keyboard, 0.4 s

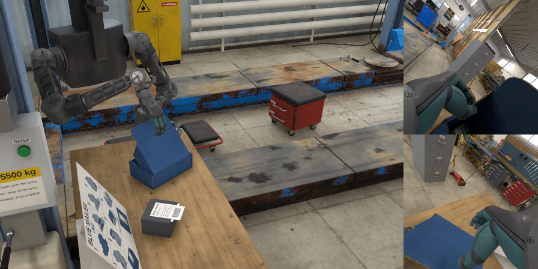R -195 818 1455, -11 99 12, 69 16 -71, 76, tips 15 2 124, 21 92 126, 4 93 125, -12 92 121. L -122 938 1574, 33 21 -92, -94 0 -34, 0, tips 15 -35 124, 19 -50 125, 4 -50 124, -12 -53 121. Base. Camera 1879, 0 51 86, 100 -1 0

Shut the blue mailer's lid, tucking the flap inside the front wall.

R> a21 f20 w19 k1 e1 l1 x16 thumb 0 13 1 index 0 -8 0 middle 1 -5 0 ring 0 -1 0 L> x1 thumb -1 1 0
